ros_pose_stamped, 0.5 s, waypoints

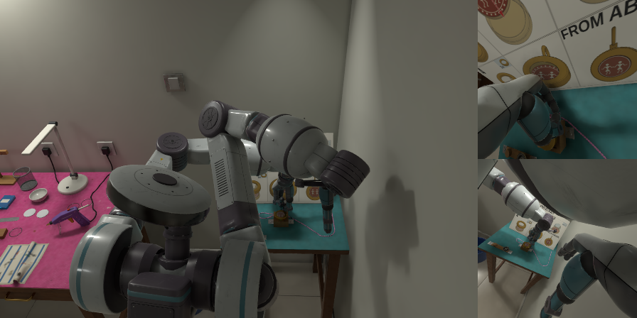R 330 -387 382, 0 0 -100, 100 0 0, 119, tips 21 -14 152, 30 130 154, 6 130 155. L 655 -234 25, -45 -13 -89, -69 -59 43, 0, tips 24 -48 134, 27 -69 135, 9 -54 92. Base. Camera -445 -343 1145, 77 20 -60, 19 -98 -8
right_pose: {position: {x: 0.3297, y: -0.3870, z: 0.3818}, orientation: {x: -0.707, y: -0.707, z: 0.000, w: 0.002}}
right_gripper: {position: 0.1190}
right_thumb: {thumb_x: 0.0213, thumb_y: -0.0136, thumb_z: 0.1519}
right_index: {index_x: 0.0300, index_y: 0.1296, index_z: 0.1536}
right_middle: {middle_x: 0.0057, middle_y: 0.1303, middle_z: 0.1545}
left_pose: {position: {x: 0.6546, y: -0.2337, z: 0.0249}, orientation: {x: 0.873, y: -0.425, z: -0.177, w: 0.160}}
left_gripper: {position: 0.0000}
left_thumb: {thumb_x: 0.0242, thumb_y: -0.0476, thumb_z: 0.1335}
left_index: {index_x: 0.0274, index_y: -0.0689, index_z: 0.1354}
left_middle: {middle_x: 0.0089, middle_y: -0.0545, middle_z: 0.0924}
base: {forward: 0.0000, left: 0.0000, turn_left: 0.000}

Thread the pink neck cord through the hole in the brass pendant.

right_pose: {position: {x: 0.3300, y: -0.3870, z: 0.3813}, orientation: {x: -0.707, y: -0.707, z: 0.000, w: 0.000}}
left_pose: {position: {x: 0.6549, y: -0.2412, z: 0.0266}, orientation: {x: 0.868, y: -0.437, z: -0.173, w: 0.160}}
left_thumb: {thumb_x: 0.0253, thumb_y: -0.0578, thumb_z: 0.1282}
left_index: {index_x: 0.0292, index_y: -0.0575, index_z: 0.1302}
left_middle: {middle_x: 0.0089, middle_y: -0.0535, middle_z: 0.0884}
base: {forward: -0.0001, left: -0.0001, turn_left: 0.000}
